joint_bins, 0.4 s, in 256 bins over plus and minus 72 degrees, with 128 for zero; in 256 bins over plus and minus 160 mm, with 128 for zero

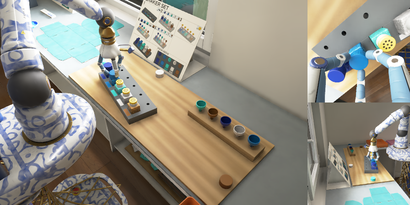R joints -69 44 -58 118 51 49 149, 428 158 108, -1 0 -100, -98 -20 1, 40, tips 0 -28 145, 27 9 146, -20 19 146. Torso joints 506. Base. Camera -40 -661 798, 47 55 -69, 75 -66 -2

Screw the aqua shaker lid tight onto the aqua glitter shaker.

128 120 134 119 113 130 98 95 128 124 129 130 133 129 121 128 129 128 128 128 128
